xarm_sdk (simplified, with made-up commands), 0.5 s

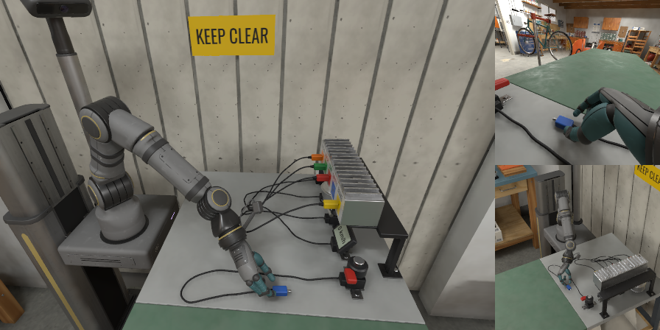R 539 -243 27, 63 4 -78, 6 -100 0, 12, tips 13 22 104, 13 57 104, 5 37 62. Base. Camera 527 -606 536, -8 86 -50, 100 8 -2
arm.set_servo_cartesian([538.6, -243.2, 27.4, -179.8, -38.9, 3.2])
arm.set_gripper_position(126)
arm.move_thumb(12.9, 22.3, 103.9)
arm.move_index(13.0, 57.3, 104.5)
arm.move_middle(5.0, 36.5, 61.7)
base.move(0.0, 0.0, 0.0)

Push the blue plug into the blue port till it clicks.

arm.set_servo_cartesian([548.3, -242.6, 14.0, -179.9, -39.0, 3.3])
arm.set_gripper_position(37)
arm.move_thumb(13.0, 28.9, 104.5)
arm.move_index(13.0, 51.1, 105.3)
arm.move_middle(5.0, 36.7, 63.2)
